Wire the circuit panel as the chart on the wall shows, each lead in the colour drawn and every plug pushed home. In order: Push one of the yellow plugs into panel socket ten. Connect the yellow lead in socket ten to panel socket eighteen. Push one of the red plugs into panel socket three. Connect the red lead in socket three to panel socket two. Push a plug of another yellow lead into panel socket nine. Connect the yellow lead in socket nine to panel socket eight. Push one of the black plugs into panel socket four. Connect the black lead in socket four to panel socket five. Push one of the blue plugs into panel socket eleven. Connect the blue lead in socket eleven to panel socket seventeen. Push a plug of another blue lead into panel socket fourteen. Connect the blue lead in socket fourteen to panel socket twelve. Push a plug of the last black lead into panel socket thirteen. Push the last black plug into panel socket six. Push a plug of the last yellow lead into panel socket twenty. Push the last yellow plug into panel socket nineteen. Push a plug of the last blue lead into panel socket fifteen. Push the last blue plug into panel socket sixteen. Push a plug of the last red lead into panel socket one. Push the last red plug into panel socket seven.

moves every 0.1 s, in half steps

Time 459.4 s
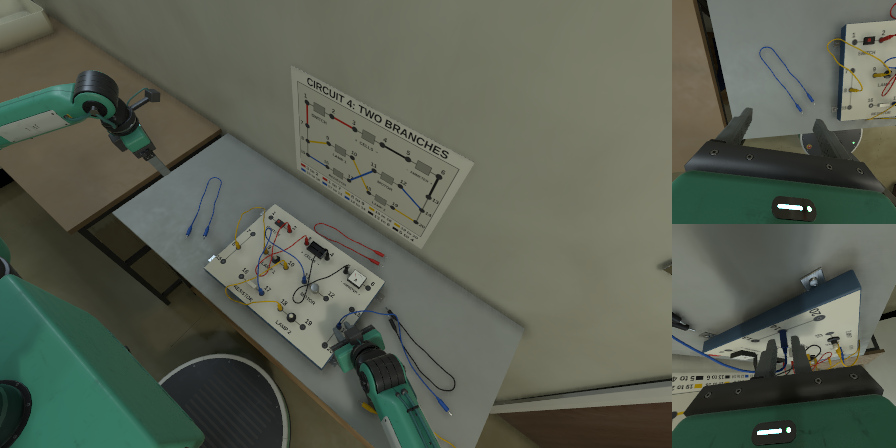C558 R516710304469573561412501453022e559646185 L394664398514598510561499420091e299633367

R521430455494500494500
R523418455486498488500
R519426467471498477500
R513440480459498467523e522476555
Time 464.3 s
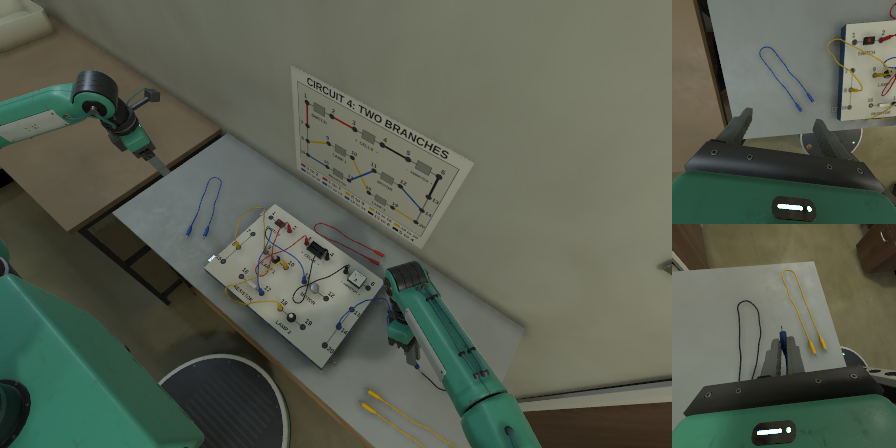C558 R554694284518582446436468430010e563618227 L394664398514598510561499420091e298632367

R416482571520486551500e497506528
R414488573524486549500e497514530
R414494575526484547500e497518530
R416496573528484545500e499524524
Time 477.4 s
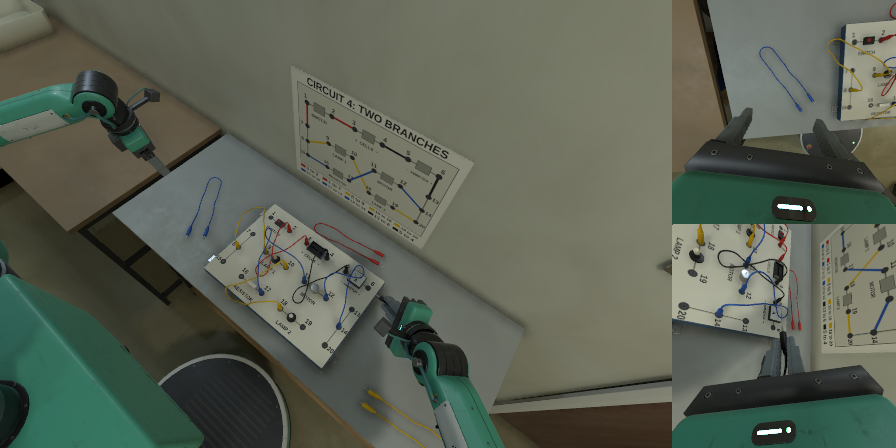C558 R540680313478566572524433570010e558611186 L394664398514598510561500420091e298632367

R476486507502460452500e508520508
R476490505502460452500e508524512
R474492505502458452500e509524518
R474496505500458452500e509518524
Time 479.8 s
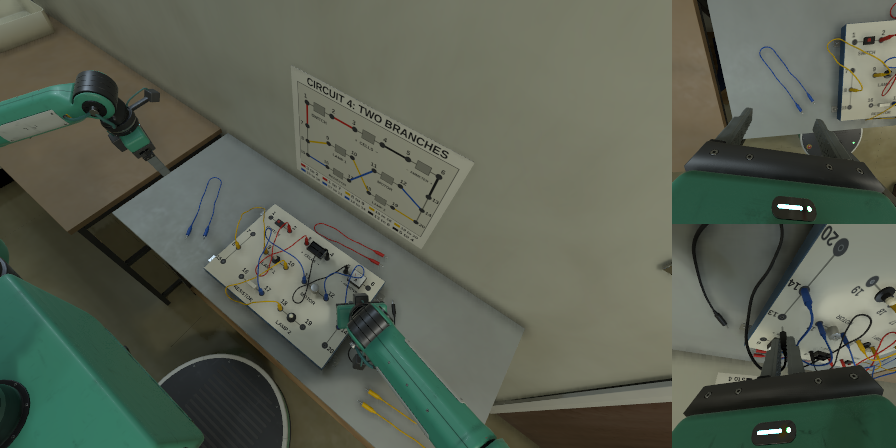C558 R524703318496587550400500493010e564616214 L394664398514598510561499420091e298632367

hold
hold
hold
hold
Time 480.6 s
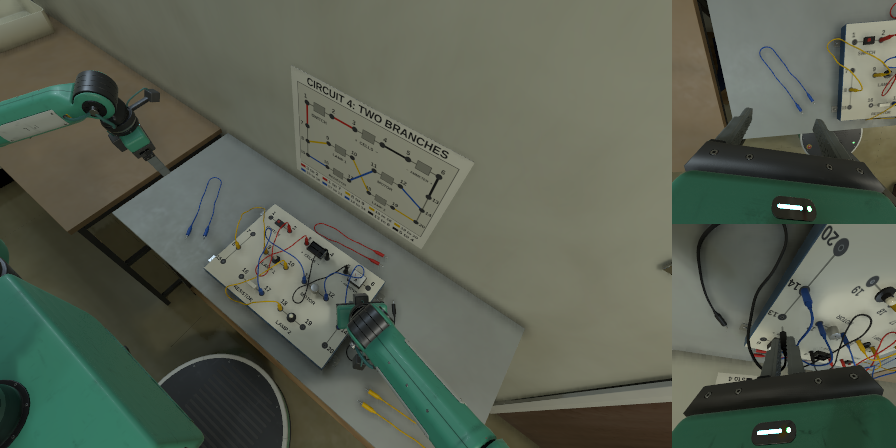C558 R524703318497586550400500493010e564617214 L394664398514598510561499420091e298632367

R498526494502500502500
R498518496
R500512500
R500508504
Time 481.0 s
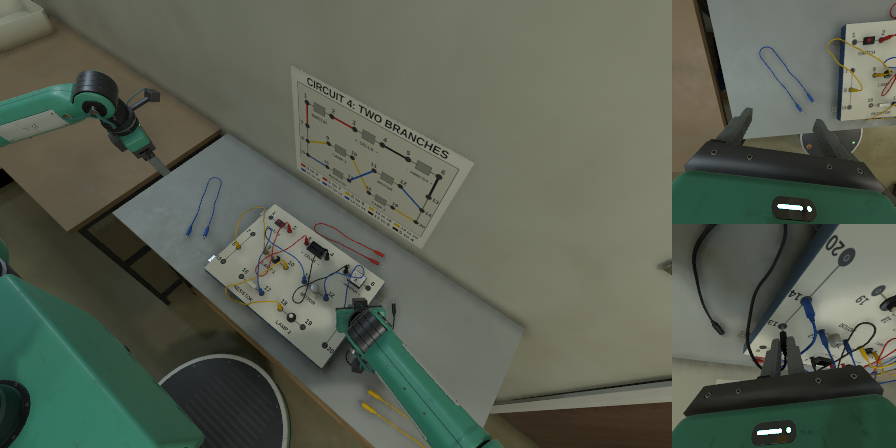C558 R524708317496586551400499493010e564620215 L394664398514598510561500420091e298632367

R498506508
R498506506
R500504502
R500502496
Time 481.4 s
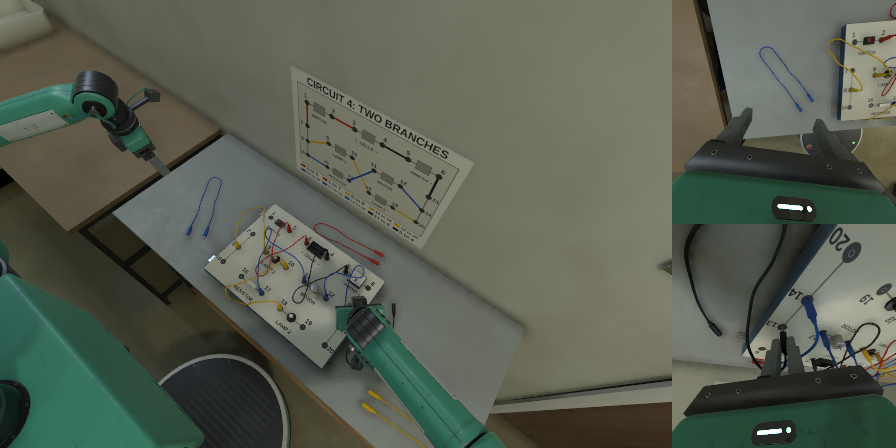C558 R523710319496586551400499493010e564621216 L394664398514598510561499420091e298632367

R500502496
hold
hold
hold
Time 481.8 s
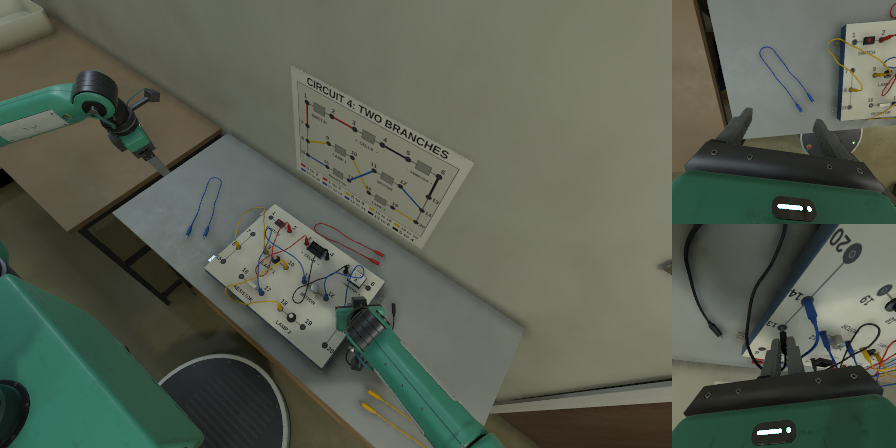C558 R523710319496586551400499493010e564621216 L394664398514598510561499420091e298632367

R500508496504500500500
R500516496508500500500
R500518498
R500518500
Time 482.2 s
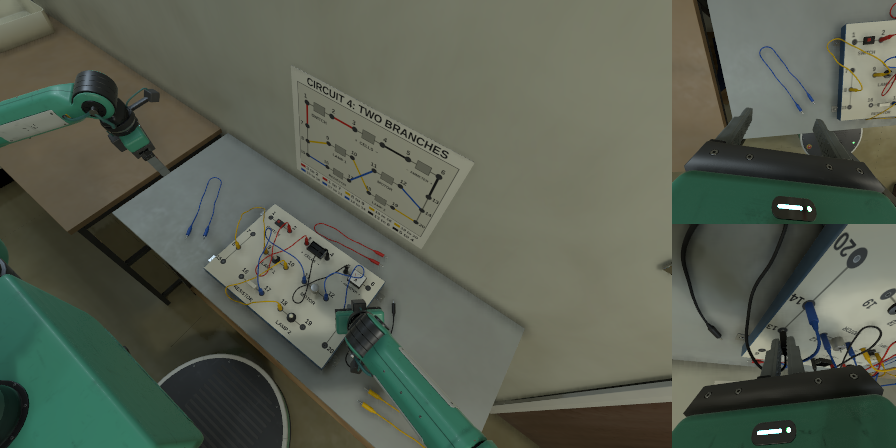C558 R523711318496584555400500493010e565624214 L394664398514598510561500420091e298632367

R500520500
R500522500
hold
R500512498
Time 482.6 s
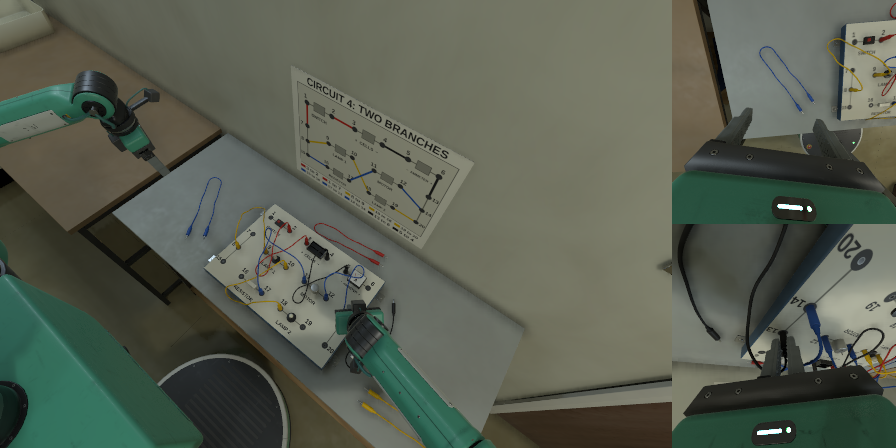C558 R523713319496583555400500493010e565625215 L394664398515598510561499420091e298632367

R500504496498500500500
R500498496
R500496494500500500500
hold
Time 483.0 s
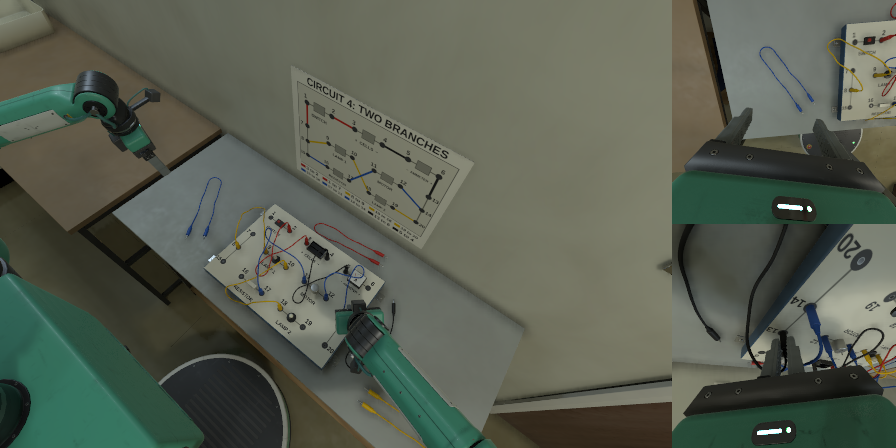C558 R523713319496583555400500493010e565625214 L394664398514598510561499420091e298632367

R500496496
hold
R500496496500500498512
hold
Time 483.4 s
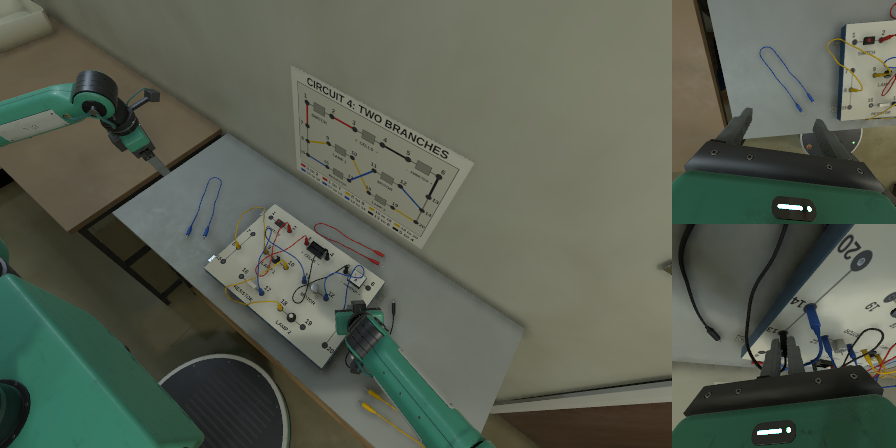C558 R523713318496583555400500493020e565625214 L394664398514598510561499420091e298632367

R502498496
hold
hold
hold
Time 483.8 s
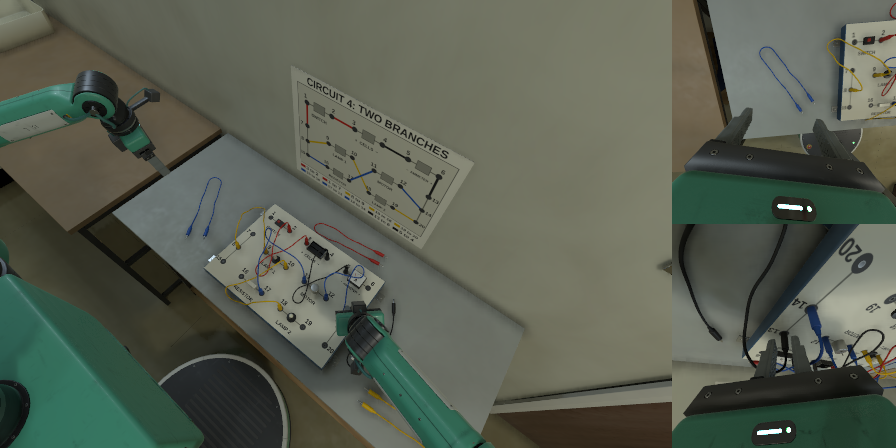C558 R524713318496583555400501493022e565625214 L394664398514598510561499420091e298632367

R499474484e499500474
R501446468502502502500e496490444
R503424458502510508500e492484428
R501420460502522514500e490484430
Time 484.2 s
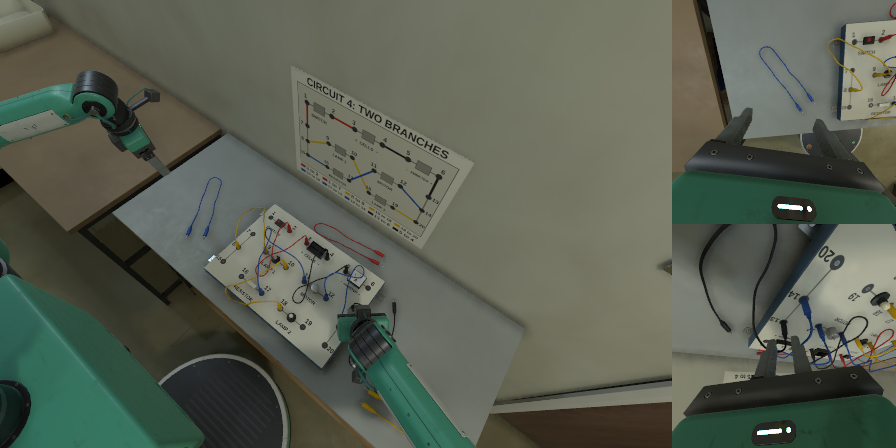C558 R524701312496582556400497498022e564623204 L394664398514598510561499420091e298632367

R499434474503536524500e490490450
R498456486505548532523
R500468496505552536500
R500474496505552536500
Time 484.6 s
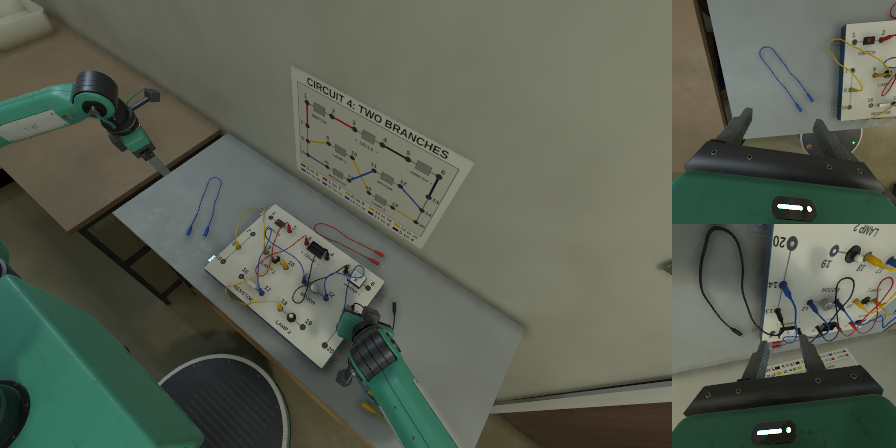C558 R524692309497580560408474531045e562623194 L394664398514598510561499420091e298632367

R502478498505552536500
R502484500507552538500
R506488504507552538500
R510490504507550540500e498506490
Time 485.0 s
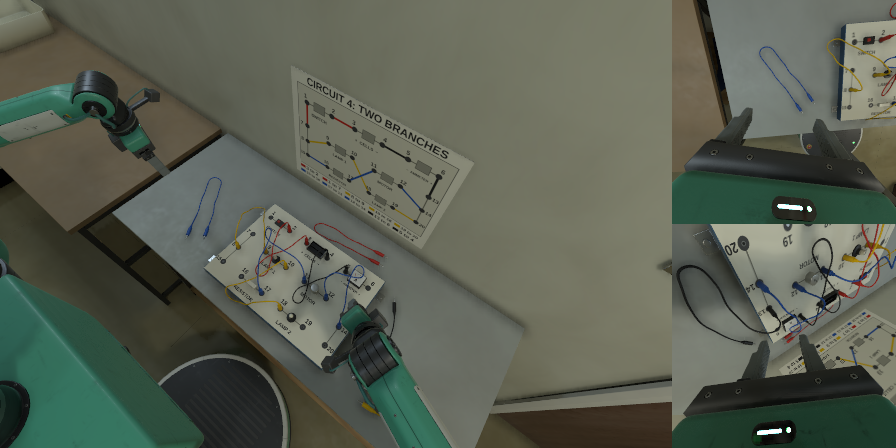C558 R525688310499577564437450559045e561626191 L394664398514598510561500420091e298632367

R512492504507550540500
R512496504507550540500
R514500506507550540500
R518500507507548542500
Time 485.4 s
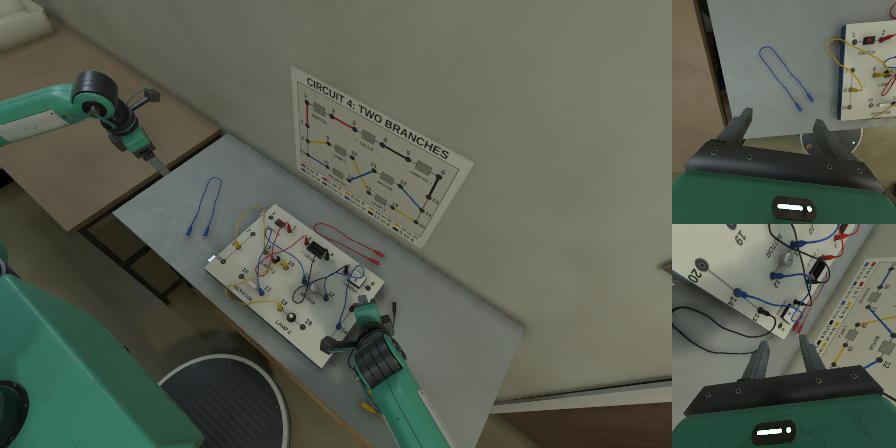C558 R528688311501574568479434572045e561628189 L394664398514598510561500420091e298632367

R520504507507548542500
R524506509509548542500
R526510509509546542500
R526512511509546544500
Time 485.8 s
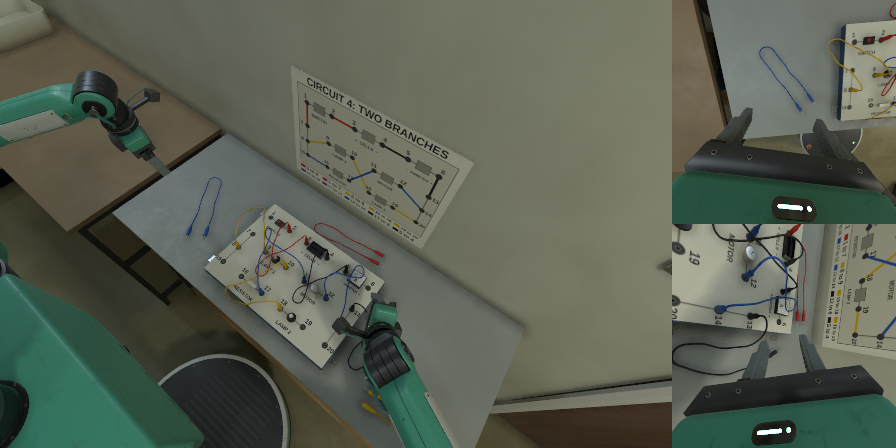C558 R534690313502570571525431568045e560632187 L394664398514598510561499420091e298632367

R530514511509546544500
R530516513510546546500e500514504
R532518511510546546500e500512504
R532518513510544546500
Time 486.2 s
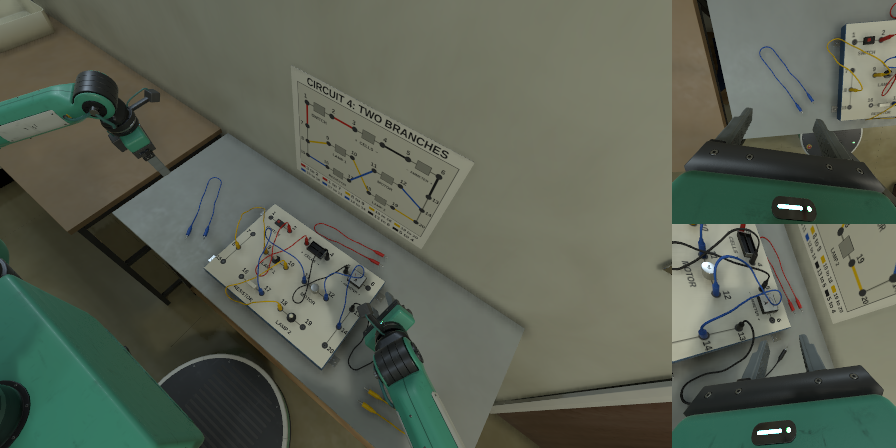C558 R540694316504566575566442548045e560635187 L394664398514598510561500420091e298632367

R530520511510544546500
R530522511510542546500
R530526511512542548500
R528528509512542548500
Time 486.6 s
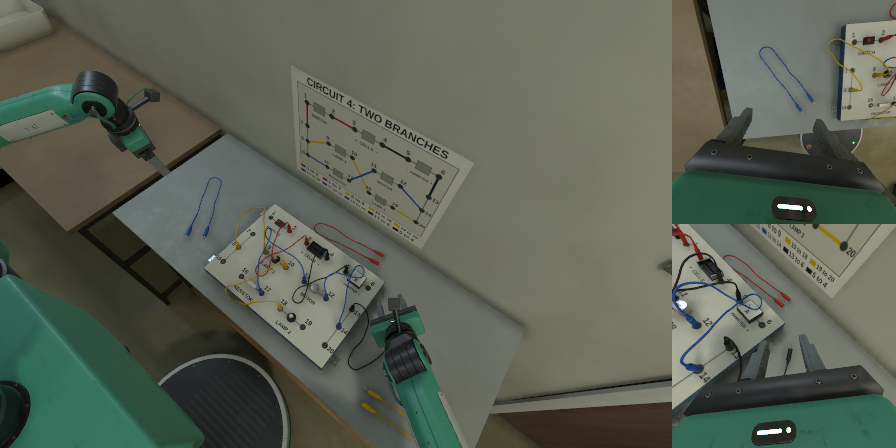C558 R547699319505562578593469519045e560640187 L394664398514598510561500420091e298632367

R528532509512542548500
R528536509510540546500
R524542507507530536500
R520540505507518522500
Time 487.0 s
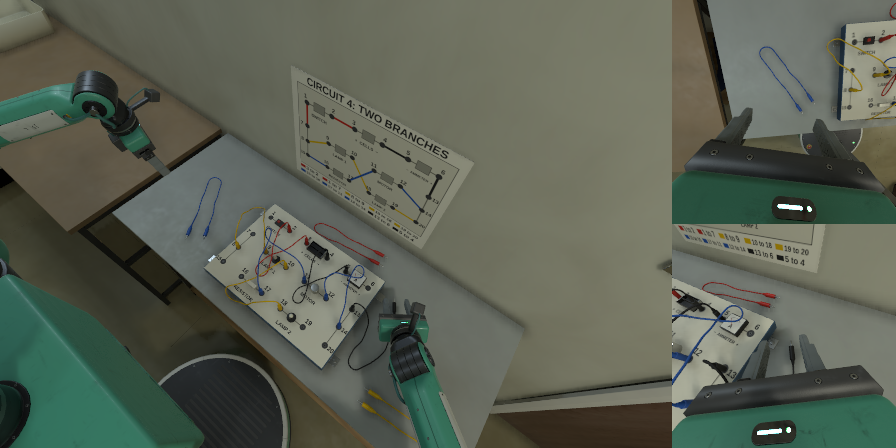C558 R553707321506559580600497494045e559646188 L394664398514598510561500420091e298632367

R512526502504508510500e500512510
hold
hold
hold
hold
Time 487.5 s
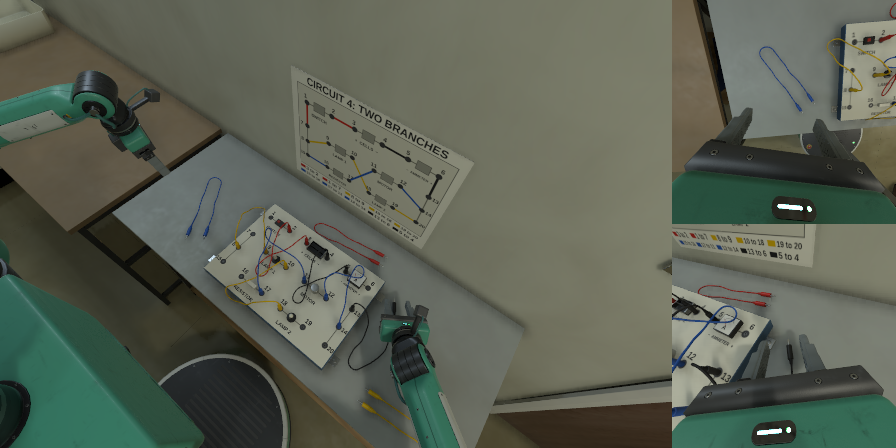C558 R554710322507558581600500492045e559648189 L394664398514598510561500420091e298632367

hold
R500514498500502500480
R502530500
R504544500498502500500
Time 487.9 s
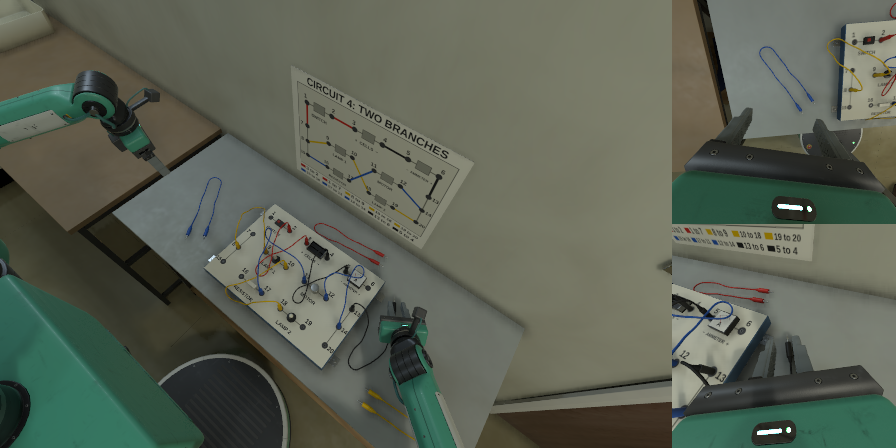C558 R554714322507559581600500491025e559650190 L394664398514598510561500420091e298632367

R504546500
R502540498
R502528498
R500518498
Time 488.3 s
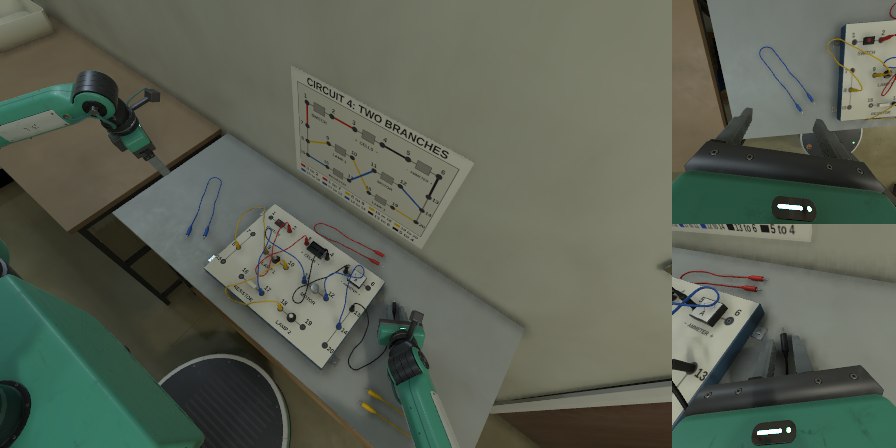C558 R555722322508559580600500491025e559654191 L394664398514598510561500420091e298632367

R498514498
R498510498
R500510498500500500476
R500510498498500500500
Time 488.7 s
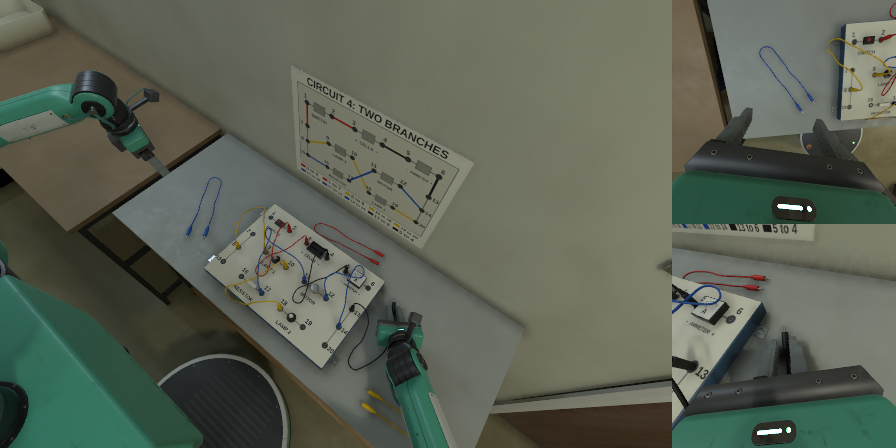C558 R554722322507558581600500491010e558655191 L393664398515598510561499420091e298632367

R506510498
hold
hold
hold
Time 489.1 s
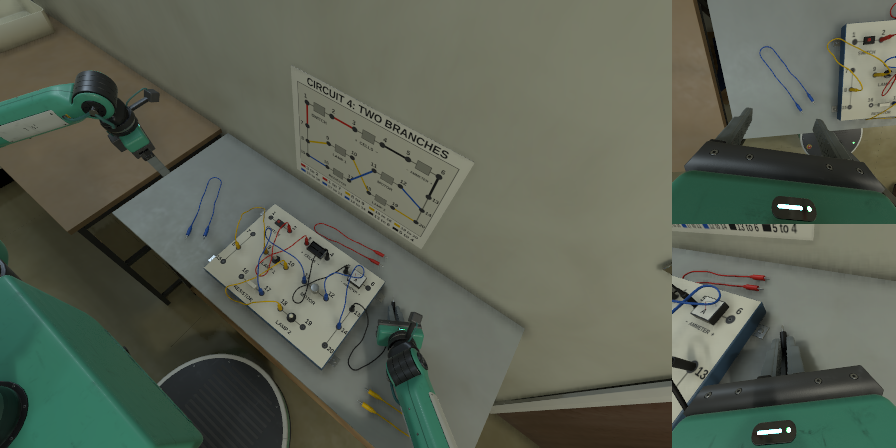C558 R554722322507558581600500491009e558655191 L393664398514598510561499420091e299632367

R500476498
R496440500498502502500e508462496
R488414504496502512500e512444502
R486412504489506522500e512442510
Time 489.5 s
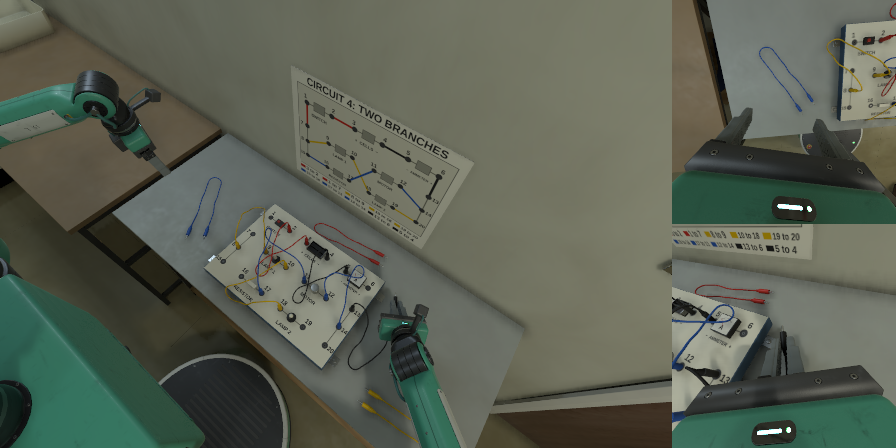C558 R553710322505561579599506489009e560649190 L394664398514598510561500420091e298632367

R484422509481508535500e513448522
R484434513477512543500e513456532
R482448513472516547500e513466538
R480456513468518549500
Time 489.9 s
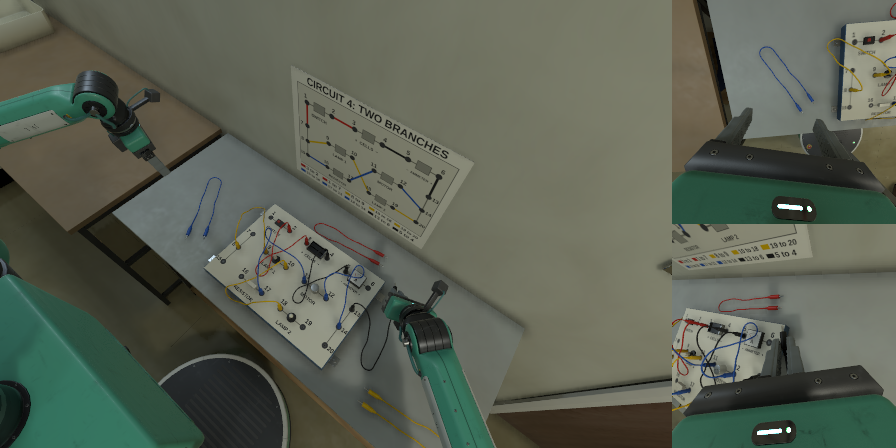C558 R550697325491574567592532476009e562639195 L394664398514598510561500420091e298632367

R478462513464520549500
R476470515462522547500
R476478515459524545500
R476484515457526541500
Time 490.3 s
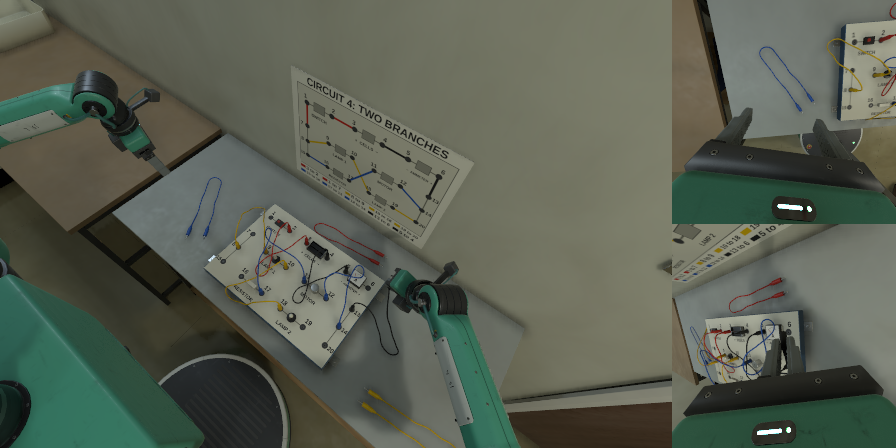C558 R545692328473584547571551451009e564636207 L394664398514598510561500420091e298632367

R476490515455526538500
R476494513453526534500e501488582
R478498511451528532500e497488584
R480502511449528528500e495490582 Le504502502
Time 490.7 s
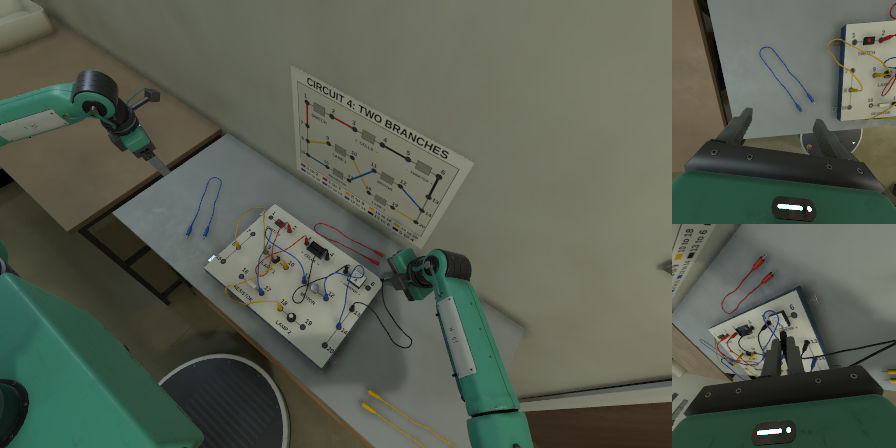C558 R541691331458588524546543422009e564634223 L394664398514598510561500420091e298631367

R482510509449528526500e491496584
R484516509447528522500
R486520508447526518500
R484534505446524516500
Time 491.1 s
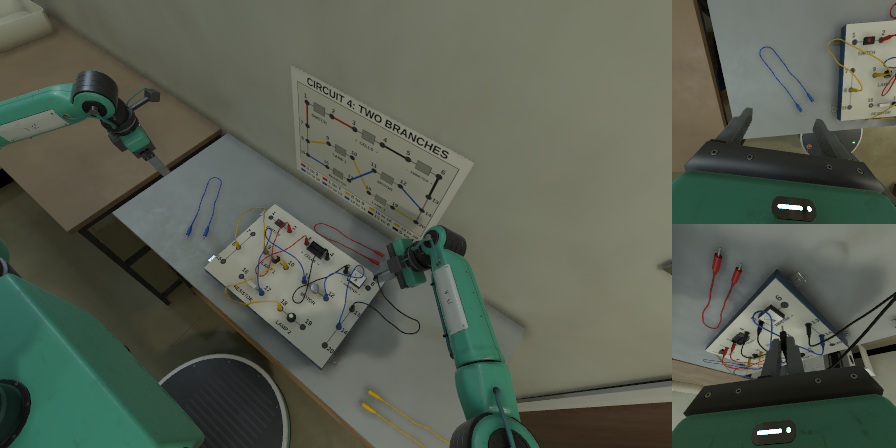C558 R537695334446584499524514404009e562634240 L394664398514598510561500420091e298632367

R488544502460516509500
R494548500478508505500
R498532498492504502500
R500510496498502500500
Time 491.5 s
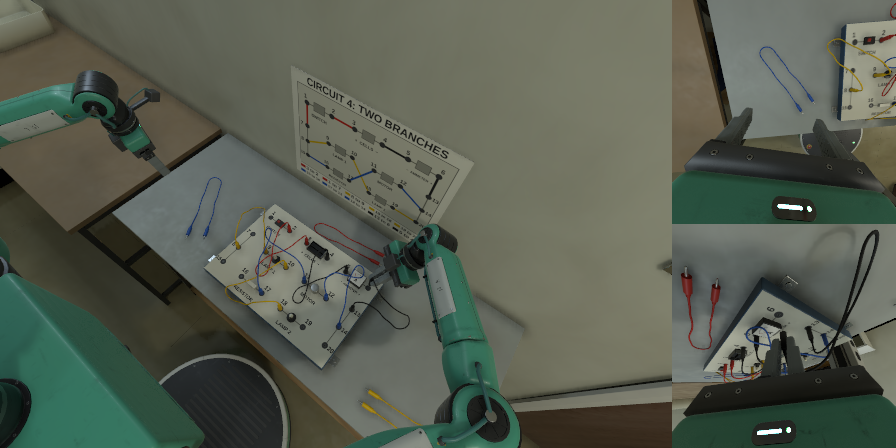C558 R536703334443581490517500402009e559638249 L394664398514598510561499420091e298632367

hold
hold
hold
hold
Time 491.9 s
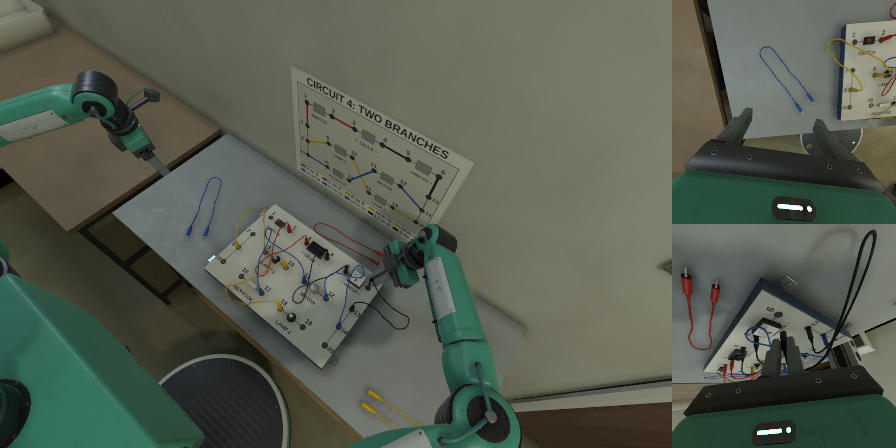C558 R536703334443581489518500402009e559638249 L394664398514598510561499420091e298632367

hold
hold
hold
hold
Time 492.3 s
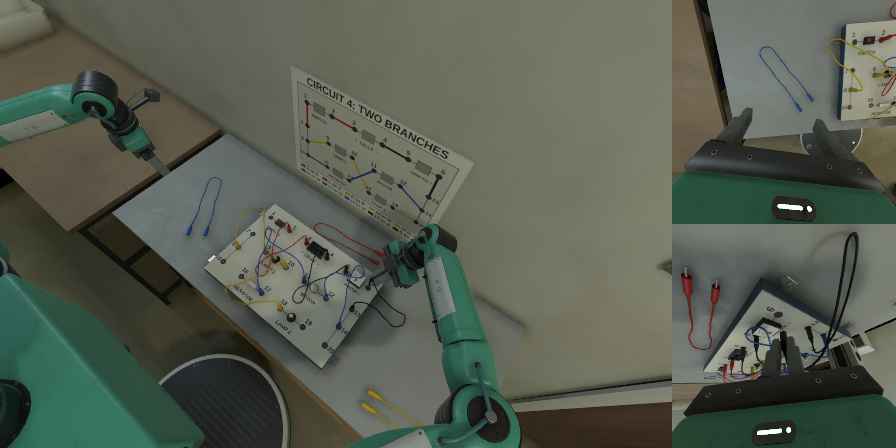C558 R536703334443581489518500402009e559638249 L394664398514598510561499420091e298632367

hold
hold
hold
hold
R504510502502500502500
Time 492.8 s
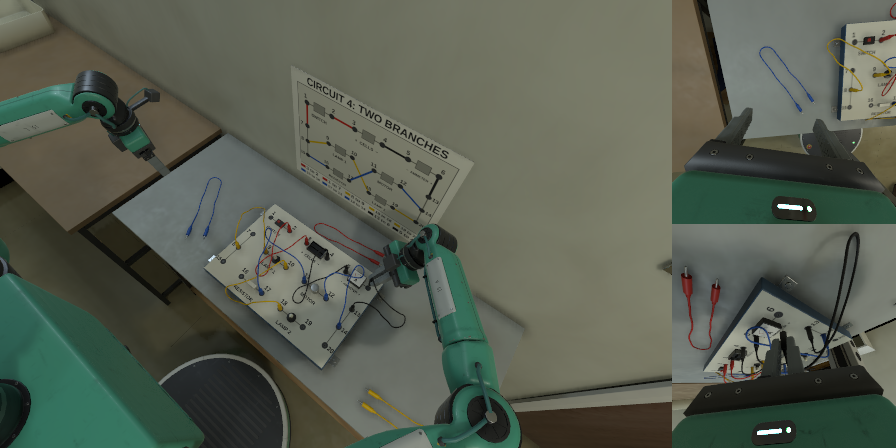C558 R536703334443581490518500402009e559638249 L394664398514598510561499420091e298632367

R508522506504500504500
R506524504
R502518500
R498512498
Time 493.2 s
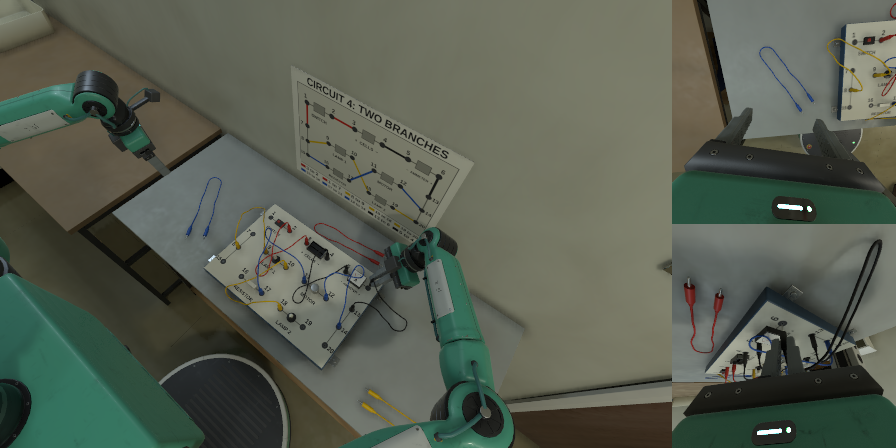C558 R537708335441581491517502402009e558641250 L394664398514598510561499420091e298632367

R494508496
R490506496
R492504496
R498504496
